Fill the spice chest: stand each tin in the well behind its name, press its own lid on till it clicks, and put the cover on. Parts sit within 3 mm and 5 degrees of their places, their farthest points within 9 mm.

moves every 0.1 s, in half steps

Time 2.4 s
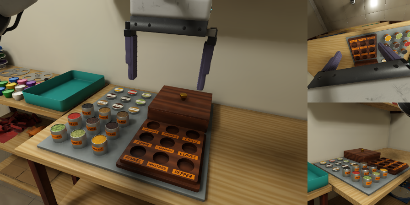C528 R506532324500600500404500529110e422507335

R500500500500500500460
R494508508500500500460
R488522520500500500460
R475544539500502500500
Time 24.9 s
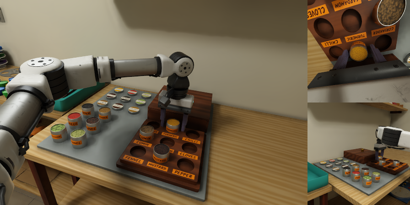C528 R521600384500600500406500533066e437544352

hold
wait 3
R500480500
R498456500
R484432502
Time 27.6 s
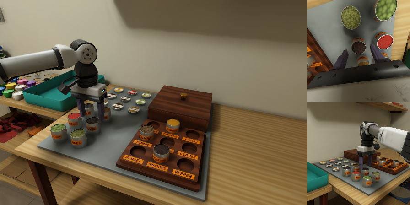C528 R448596387500600500406500533066e384545324

R500540498
R500542498
R500532500
R500518500
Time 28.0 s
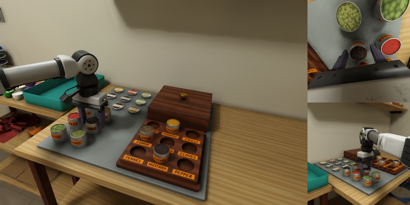C528 R448604387500600500406500533066e383549324

hold
hold
R500500500500500500464
hold
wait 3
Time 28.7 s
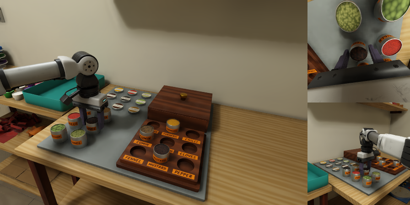C528 R448604387500600500406500533051e383550324

hold
hold
hold
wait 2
R504480498
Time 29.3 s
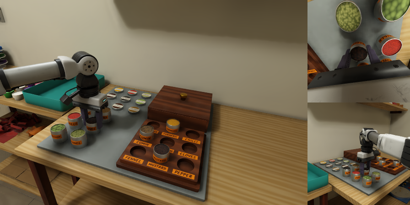C528 R448604387500600500406500533046e383550324

R512460496
R534440489
R556432479
R577442474
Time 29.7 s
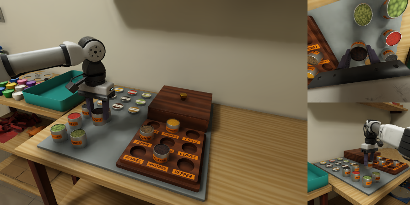C528 R457591384500600500406500533046e387543327

R591458470
R599474468
R599482466
R601490466
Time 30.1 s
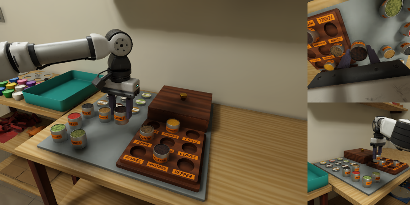C528 R479585377500600500406500533046e398538335

R601494466
R601498466
R601500466
R601504466
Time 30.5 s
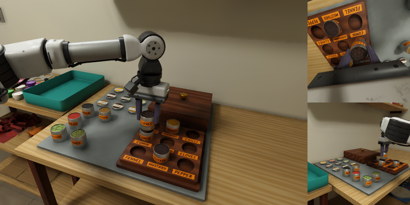C528 R501585370500600500406500533046e413536343

R601506466
R599510466
R599516468
R591526470
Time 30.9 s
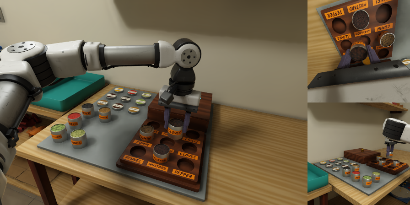C528 R523588363500600500406500533046e432535349

R579536474
R550536483
R524530491
R508516498
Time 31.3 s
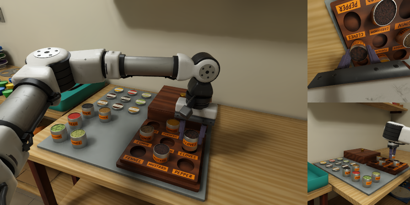C528 R532595360500600500406500533046e442539352

hold
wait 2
R500500500
R502502500
R502506500
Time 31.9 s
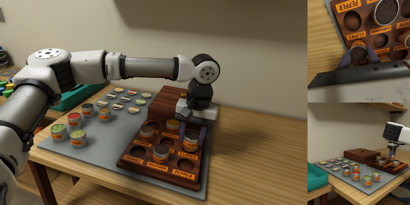C528 R533596360500600500406500533046e443539352

R500510500
R500510500
R500510500
R500510500
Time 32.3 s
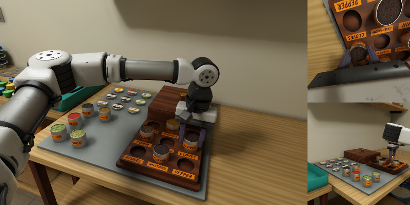C528 R533598360500600500406500533046e443540352

R500512500
R500512500
R500510500
R500506500
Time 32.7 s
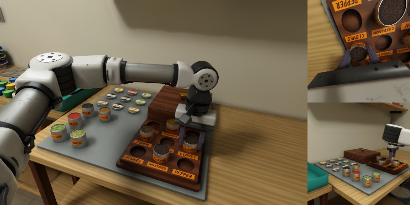C528 R533600360500600500406500533046e443541352

hold
hold
R500500500500500500519
hold
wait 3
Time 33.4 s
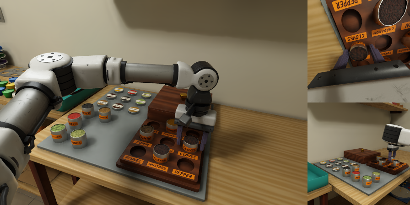C528 R533600360500600500406500533062e443541352

hold
hold
hold
R500482500
R498458502
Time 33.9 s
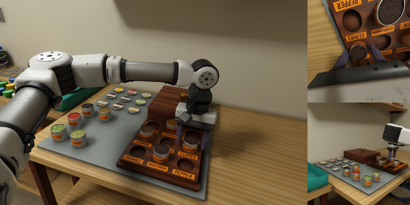C528 R533598360500600500406500533065e443541352

R488432508
R474420515
R447436531
R425462544
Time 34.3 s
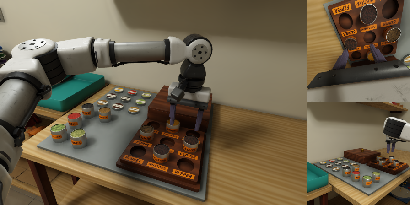C528 R524584365501600500406500533065e438534350

R413484552
R411496554
R409502556
R409502556
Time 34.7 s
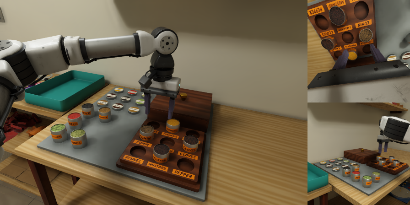C528 R504582377501600500406501533065e422535347

R411500554
R411500554
R409502556
R409502556
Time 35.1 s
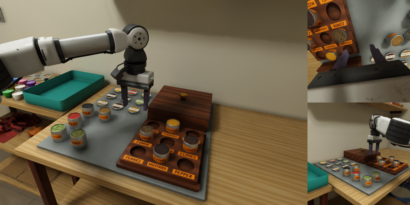C528 R484583389501600500406500533065e410537342

R411504554
R411506554
R411512554
R413518554
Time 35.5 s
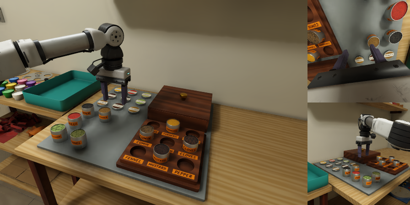C528 R464585400500600500406500533065e402539338

R427532544
R445546535
R472546519
R490536506500500500500
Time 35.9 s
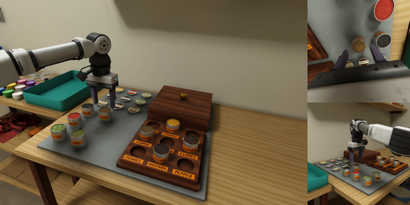C528 R455593406500600500406500533065e398543336

R500518500
hold
hold
hold
R500522498
